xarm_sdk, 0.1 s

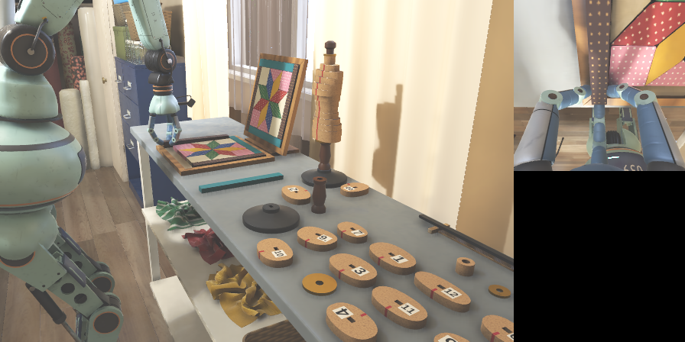R 335 82 34, 0 0 -100, -49 -87 0, 23, tips 0 -21 146, 17 10 145, -16 9 145. Base. Camera 22 -1235 394, 41 85 -33, 90 -43 -1
arm.set_servo_cartesian([334.6, 82.3, 33.5, 179.9, -0.2, -29.4])
arm.set_gripper_position(139)
arm.move_thumb(0.0, -20.5, 145.8)
arm.move_index(17.2, 9.7, 145.0)
arm.move_middle(-16.0, 9.3, 144.8)
base.move(0.0, 0.0, 0.0)

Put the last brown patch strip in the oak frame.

arm.set_servo_cartesian([335.8, 81.5, 33.8, 179.4, 0.8, -29.4])
arm.set_gripper_position(50)
arm.move_thumb(0.0, -9.9, 141.3)
arm.move_index(4.3, 0.1, 137.2)
arm.move_middle(-4.2, 2.4, 138.9)
base.move(0.0, -0.2, 0.0)
